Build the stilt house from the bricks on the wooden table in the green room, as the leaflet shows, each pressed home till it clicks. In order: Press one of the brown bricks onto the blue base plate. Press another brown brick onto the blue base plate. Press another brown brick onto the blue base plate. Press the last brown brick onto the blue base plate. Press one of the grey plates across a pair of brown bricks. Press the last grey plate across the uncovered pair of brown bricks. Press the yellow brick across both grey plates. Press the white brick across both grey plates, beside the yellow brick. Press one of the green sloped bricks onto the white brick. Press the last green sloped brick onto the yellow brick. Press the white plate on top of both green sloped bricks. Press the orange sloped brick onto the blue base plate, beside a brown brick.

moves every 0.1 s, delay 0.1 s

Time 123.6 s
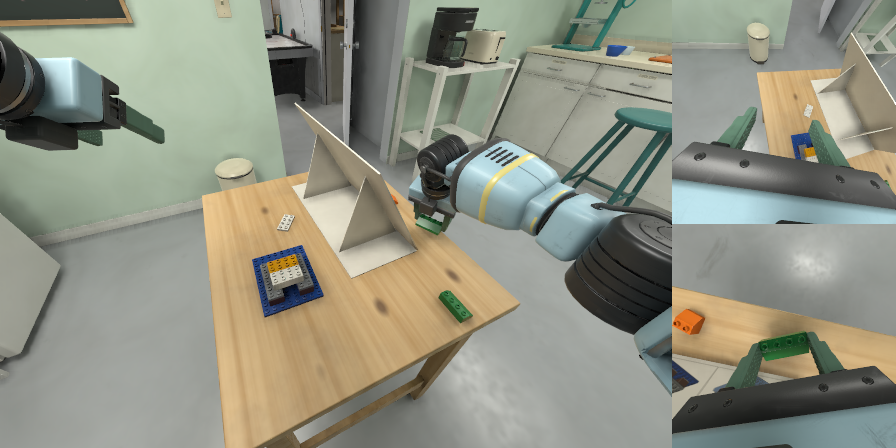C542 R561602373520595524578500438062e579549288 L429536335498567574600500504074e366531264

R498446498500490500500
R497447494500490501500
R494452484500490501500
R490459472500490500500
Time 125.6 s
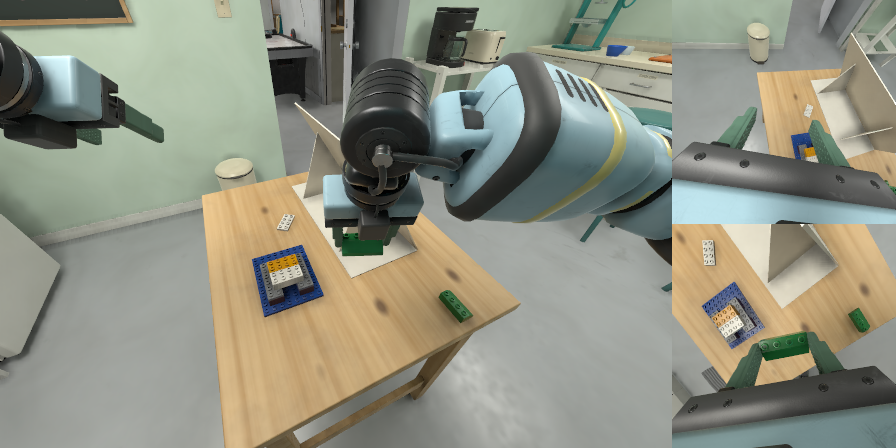C542 R504570320498595531600500508062e579533287 L429535335497567574600500504074e366531264

R448503516501490500500
R449507516501490501500
R454518515500491501500
R459530513500490501500
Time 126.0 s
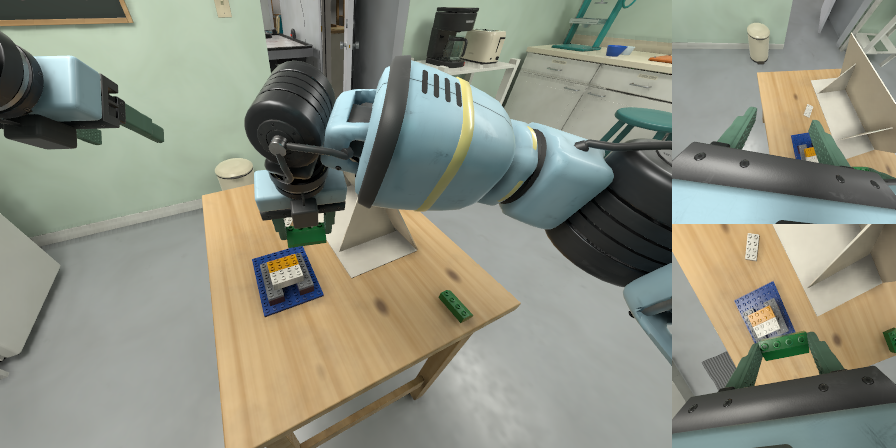C542 R482574327494595530597499522062e559534290 L429535335497567574600500504074e367531264

R471541509501490501500
R484548505501491501500
R493547503501492500500
R498539501500494500500
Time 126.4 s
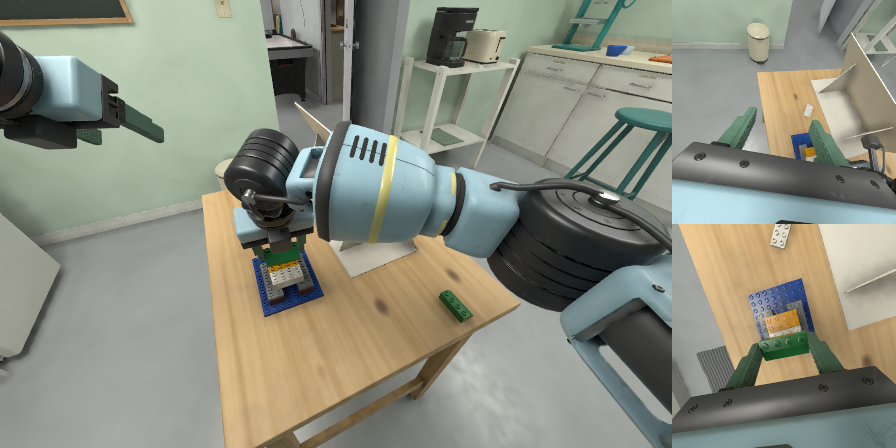C542 R473591329490595529594500535062e552542289 L429535335497567574600500504074e367531264

R500523500500497500500
hold
hold
hold
hold
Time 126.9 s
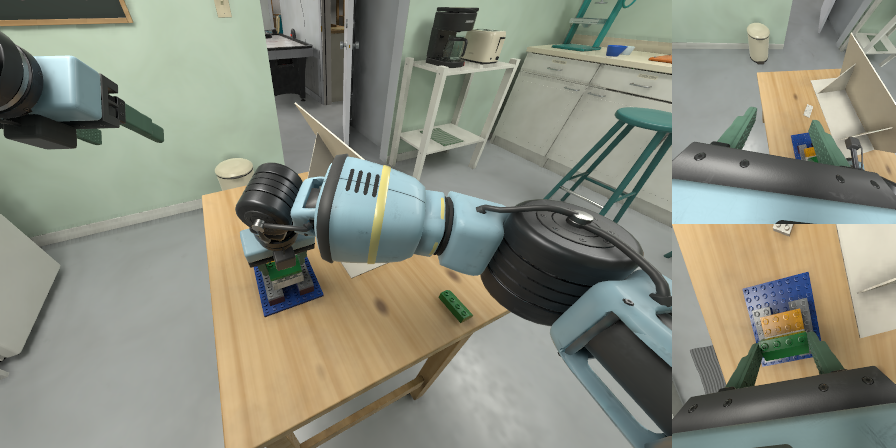C542 R473599330489595529592499538062e552548289 L429535335498567574600500504074e366531264

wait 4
R501503500500500501500
R501506501
R501507501
R500505500
